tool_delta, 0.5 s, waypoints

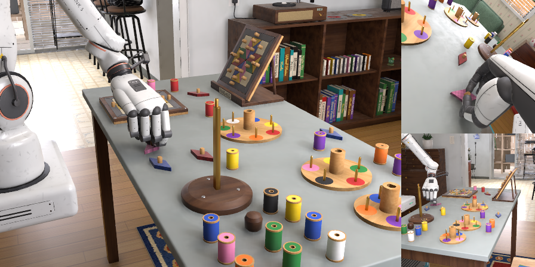R -132 476 1103, 4 100 -3, 69 -5 -72, 0, tips 25 50 154, 26 78 156, 9 62 101, -14 57 90, -30 56 82. Base. Camera 1246, -1 37 93, 100 1 0

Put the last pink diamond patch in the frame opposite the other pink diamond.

R508484462500500503500t501507497i501495498m500500492r499501492l500501494 B500500500
